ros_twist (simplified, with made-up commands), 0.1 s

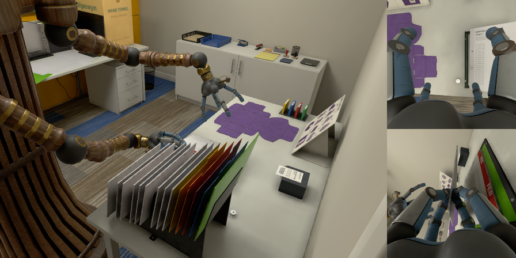R 592 377 108, 98 20 4, -8 56 -83, 3, tips 0 -11 179, 12 1 178, 2 11 178, -10 -1 177. L 722 610 237, 54 0 -84, 44 -86 28, 195, tips 0 110 179, 110 0 179, 0 -110 179, -110 0 179. Base. Camera 988 -654 896, -27 81 -53, 93 35 6

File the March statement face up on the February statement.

right_twist: {linear: {x: -0.007, y: -0.011, z: -0.006}, angular: {x: 0.00, y: 0.00, z: 0.00}}
right_gripper: {position: 0.000}
right_thumb: {thumb_x: 0.000, thumb_y: 0.000, thumb_z: 0.000}
right_index: {index_x: 0.000, index_y: 0.000, index_z: 0.000}
right_middle: {middle_x: 0.000, middle_y: 0.000, middle_z: 0.000}
right_ring: {ring_x: 0.000, ring_y: 0.000, ring_z: 0.000}
left_twist: {linear: {x: 0.000, y: 0.000, z: 0.000}, angular: {x: 0.00, y: 0.00, z: 0.00}}
left_gripper: {position: 0.195}
left_thumb: {thumb_x: 0.000, thumb_y: 0.000, thumb_z: 0.000}
left_index: {index_x: 0.000, index_y: 0.000, index_z: 0.000}
left_middle: {middle_x: 0.000, middle_y: 0.000, middle_z: 0.000}
left_ring: {ring_x: 0.000, ring_y: 0.000, ring_z: 0.000}
cmd_vel: {linear: {x: 0.000, y: 0.000}, angular: {z: 0.00}}
